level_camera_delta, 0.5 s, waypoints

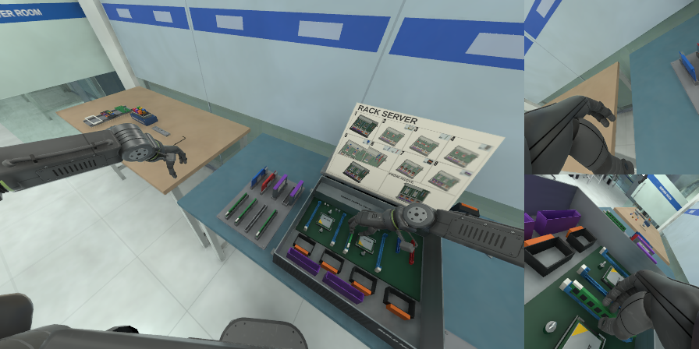R 339 587 283, 0 100 0, -83 0 56, 15, tips 12 27 105, 20 54 106, 5 54 106, -8 33 55, -18 33 50. L -289 422 438, 0 100 0, -8 0 -100, 58, tips 13 -4 105, 20 -75 105, 6 -74 105, -8 -34 56, -18 -33 50. Base. Camera 637, 0 72 69, 100 0 0

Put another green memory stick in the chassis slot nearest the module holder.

R410450530500501501499t500501500i500499499m501499499r499500500l500500500 L500499500500501500499t500500500i500500500m500500500r500500500l500500500 B500500500
